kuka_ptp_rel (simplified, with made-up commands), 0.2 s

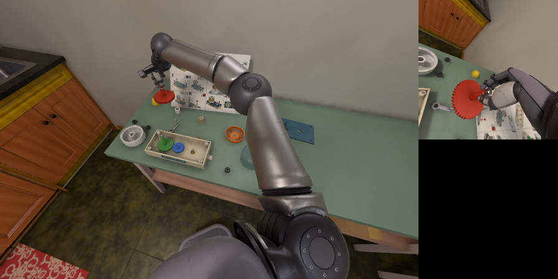R joints 107 17 74 52 -83 -56 21, 686 -42 259, 0 0 -100, 96 27 0, 9, tips 12 27 104, 20 47 105, 5 51 105, -9 36 46. Torso joints 832. Base. Head -22 55. Camera 117 -29 634, 53 -21 -82, -37 -93 0

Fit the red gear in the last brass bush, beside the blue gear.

PTP_REL {A1 -0.06, A2 -0.09, A3 0.02, A4 -0.19, A5 0.04, A6 -0.01, A7 -0.11}
GRIP(0.0)
SET_base({forward -44.4, left -14.0, turn_left 1.06})
